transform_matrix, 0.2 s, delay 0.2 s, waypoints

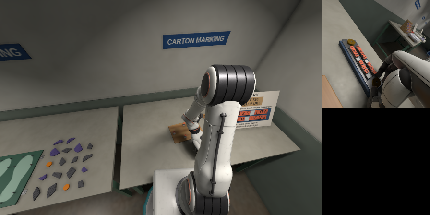R 331 -141 23, -2 -1 -100, -79 -61 2, 18, tips 24 39 155, 24 95 156, 9 62 105, -14 57 94, -30 55 85. Base. Camera 20 152 826, 67 -3 -74, -5 -100 0
matrix: 0.607 -0.795 -0.017 0.331 -0.795 -0.606 -0.014 -0.141 0.001 0.021 -1.000 0.023; gripper: 0.018; thumb: 0.024 0.039 0.155; index: 0.024 0.095 0.156; middle: 0.009 0.062 0.105; ring: -0.014 0.057 0.094; little: -0.030 0.055 0.085
base: 0.000 0.000 0.000

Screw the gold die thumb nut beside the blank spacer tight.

matrix: 0.604 -0.797 -0.016 0.332 -0.797 -0.604 -0.024 -0.143 0.009 0.027 -1.000 0.022; gripper: 0.012; thumb: 0.024 0.044 0.155; index: 0.024 0.091 0.156; middle: 0.009 0.062 0.106; little: -0.030 0.055 0.084
